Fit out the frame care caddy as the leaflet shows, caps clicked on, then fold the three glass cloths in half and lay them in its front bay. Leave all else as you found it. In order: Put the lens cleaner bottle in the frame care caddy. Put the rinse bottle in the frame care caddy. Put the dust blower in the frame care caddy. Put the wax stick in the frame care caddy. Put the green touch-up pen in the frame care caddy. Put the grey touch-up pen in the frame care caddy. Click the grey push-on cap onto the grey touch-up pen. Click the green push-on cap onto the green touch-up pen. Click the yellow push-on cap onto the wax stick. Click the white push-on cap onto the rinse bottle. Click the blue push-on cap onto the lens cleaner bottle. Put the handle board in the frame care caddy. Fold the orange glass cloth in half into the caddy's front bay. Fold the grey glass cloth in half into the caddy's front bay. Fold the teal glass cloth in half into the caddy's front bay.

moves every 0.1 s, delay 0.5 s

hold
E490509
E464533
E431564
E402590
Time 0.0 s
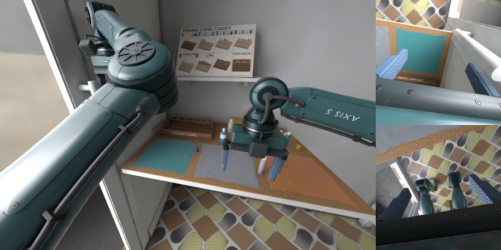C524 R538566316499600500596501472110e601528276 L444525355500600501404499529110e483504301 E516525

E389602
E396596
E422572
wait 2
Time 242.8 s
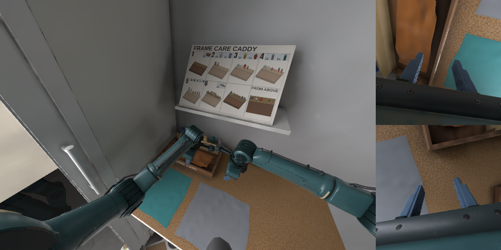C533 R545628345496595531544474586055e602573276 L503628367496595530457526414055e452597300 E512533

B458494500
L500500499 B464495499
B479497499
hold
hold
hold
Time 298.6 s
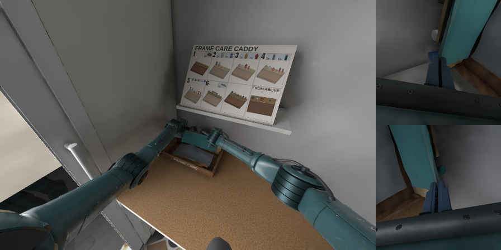C533 R538623400519564574530424558003e562572294 L493623423519564574470576442002e456580312 E512533

R494506488497500501500 L493506488498500501500
R493505487497500502500 L493507488498500501500e487513493
R494507487497500502500 L494506489497500501500
R495507489497500502500 L494507489496500502500
R494507489496500502500 L494508489496500503500
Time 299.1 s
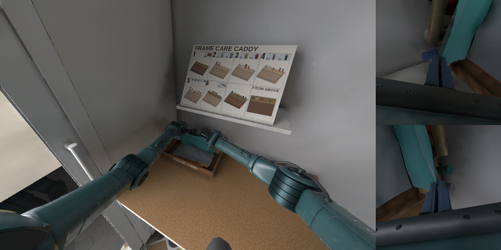C533 R537627397518567572531426560003e563573293 L492627421518567572469574440002e454584311 E512533

R494508490495500502500 L494508489495500503500
R495509490495500502500 L495508490495500502500
R495509490495500503500 L495508490495500502500
R495509490495500503500 L495509490495500503500
R495509490495500502500 L495510490495500503500
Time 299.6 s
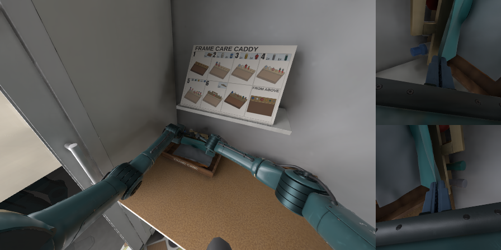C533 R534630391516571569533431564003e566575292 L489630414516571569467569436002e449589307 E512533

R495509490495500502500 L495509490495500502500
R494509490495500503500 L495509490495500502500
R495510490495500503500 L495510490495500503500
R496511491494500503500 L495511491494500503500
R496510491494500503500 L495510492494500503500
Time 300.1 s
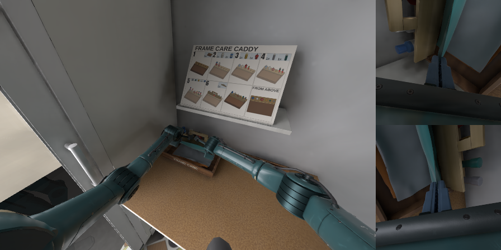C533 R531635385512578562536439570003e566577291 L486635409512578562464561430002e448591306 E512533

R495510491494500503500 L495510492494500503500
R495511492494500503500 L495511491493500504500
R495511492493500504500 L496511492493500504500
R496511492493500503500 L496511492494500503500
R496510493495500503500 L497509493495500503500
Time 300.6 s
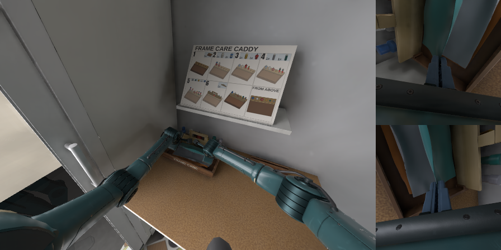C533 R528640380508584554539448576003e566579290 L483640403509584554461552424002e447592305 E512533

R497508494496500502500 L497508494495500502500
R498505495497500502500 L498506496496500502500
R499504497497500501500 L498505497
L499502498
hold
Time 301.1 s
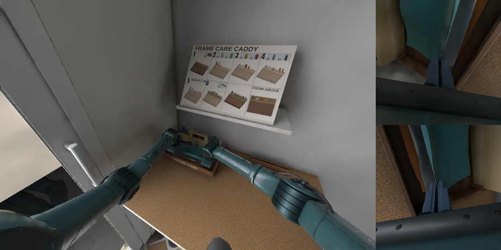C533 R526646376503590543542460581003e563580290 L481646399503590544458541419002e449591306 E512533

hold
hold
hold
hold
R500500499
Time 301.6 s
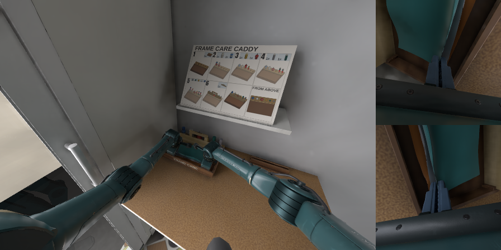C533 R525649374501592539543464583003e562581290 L480648397501592540457536417002e450591307 E512533

hold
R500500499
hold
hold
R500500500500500500515 L500500500500500500516
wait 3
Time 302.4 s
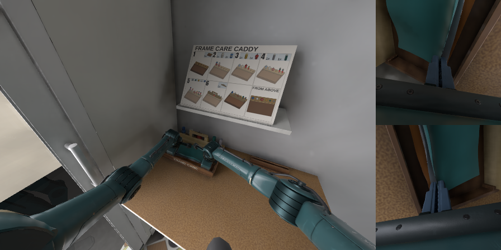C533 R525648374501592539543464583003e563581289 L480648397501592540457536417002e449591307 E512533

R500499500 L500499500
R500494499 L499494499499500500500
R499488499 L499488499
R499482498499500501500 L499481498499500501500
R499478495499501501540 L499477495499500501540
R499475491500501500540 L498475492500499500540
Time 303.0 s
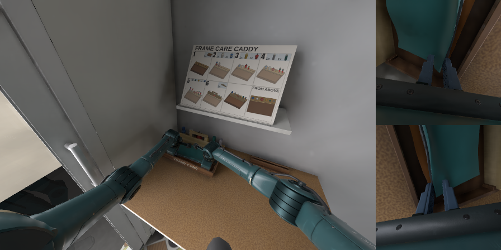C533 R525648374501592539543464583018e563581289 L480648397501592540457536417018e449591307 E512533

R499475488501500500540 L497475489500499500540e485506496
R499476486501500500540e519493499 L498475486501500500540e484507495
R499477485501500499540 L499477484501500499540
R501480483501500499540 L501481483501500499540
R504485481501500499540 L503485482501500499540
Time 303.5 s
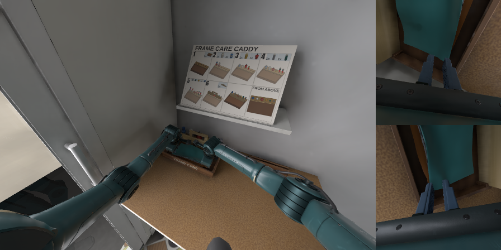C533 R524640372500592539543465583022e569579290 L479639395500592538457535417024e446592306 E512533

R507490479501500499540 L507489480502500499540
R510494477501500499538 L510492477502500499536
R511496476502500499500 L512495476
R512496475 L512496476501500499500
R512496475501500499500 L513496475502500499500
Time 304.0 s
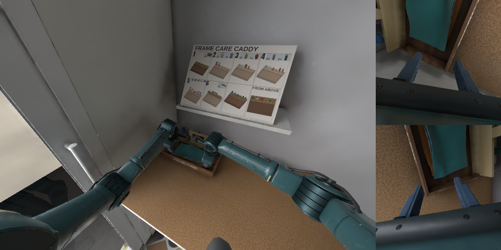C533 R525627364501591541543462582067e579576288 L479627387501591540458537417069e440596302 E512533

R512496476501500499500 L513496475
R512497475501500499500 L513496476501500499500
R512496476502500499500 L512496476502500499500
R512496476 L512496475e499507491
R512496475501499499500 L513496475501500499500
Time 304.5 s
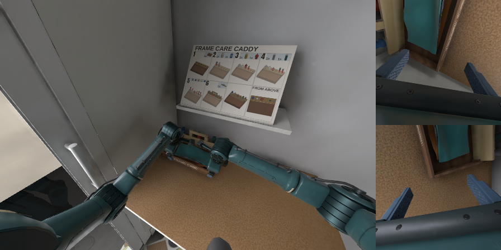C533 R530623351503590544542459581110e591578282 L484623375503590544458541419110e439602296 E512533

R512496475501499499500 L512496476502500499500
R512496476502500499500 L513496475502500499500
R512496475 L512496475
R512497475501500499500 L513496476501500499500
R512496476501500499500 L513496476502500499500
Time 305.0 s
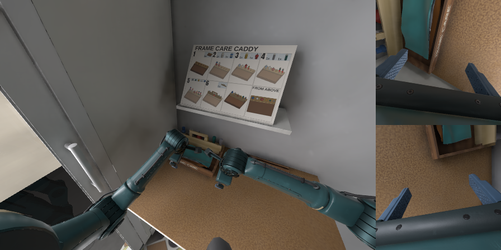C533 R537621337504588547542456579110e601579274 L491621361504588546459544420110e439607290 E512533

R512496476501500499500 L512497476
R511497478501500499500e514494486 L511496479501500499500
R509498482501500499500 L509497482501500499500
R506497488 L506498487
R504499492 L504499491e500500499
